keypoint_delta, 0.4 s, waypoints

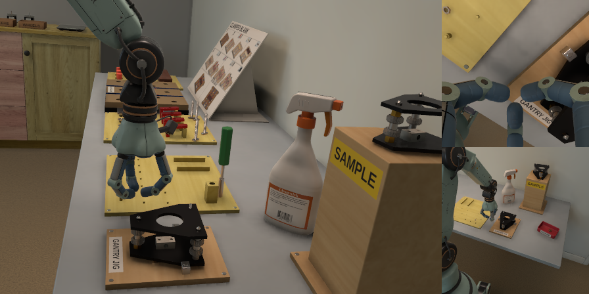R -120 374 723, 0 100 -1, 45 -1 -89, 14, tips 0 -15 132, 13 8 133, -13 7 133. Base. Camera 440, 3 34 94, 99 -10 0

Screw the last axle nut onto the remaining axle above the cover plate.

R482522577480500486522501521t500501500i500500500m500500500 B500500500
